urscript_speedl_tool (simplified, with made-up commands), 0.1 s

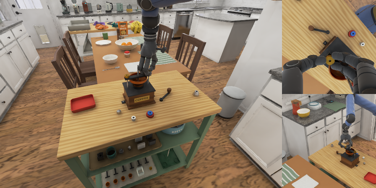R 43 354 641, 0 100 -1, -52 -1 -85, 12, tips 0 -18 157, 15 16 159, -15 16 159. Base. Head -3 38. Camera 525, 0 62 79, 100 0 0

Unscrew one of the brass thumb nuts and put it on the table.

speedl(in_tool([-0.004, 0.002, -0.002, 0.04, -0.01, -1.69]), a=5)
rq_move(254)
set_thumb([0.000, 0.006, 0.013])
set_index([0.000, 0.000, 0.000])
set_middle([0.000, 0.000, 0.000])
set_base([0.000, 0.000, 0.00])
set_head([0.00, 0.00])
